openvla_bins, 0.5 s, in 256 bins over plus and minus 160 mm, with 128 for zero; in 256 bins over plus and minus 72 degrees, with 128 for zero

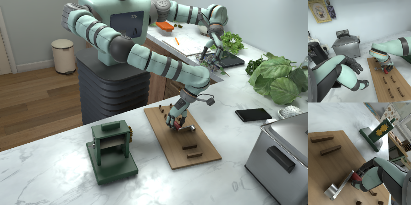R 90 90 917, 6 77 64, -89 33 -32, 15, tips 13 25 104, 17 52 105, 3 52 105. L 209 -171 953, -55 81 21, -58 -55 60, 28, tips 12 -19 104, 18 -60 105, 3 -60 105. Base. Camera 621, 10 -81 -58

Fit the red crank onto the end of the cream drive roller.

124 94 94 128 121 125 1 128 128 128 128 128 128 128 128 128 128 128 128 128 128 128 90 128 128 128 128 128 128 128 128 128 128 128 128
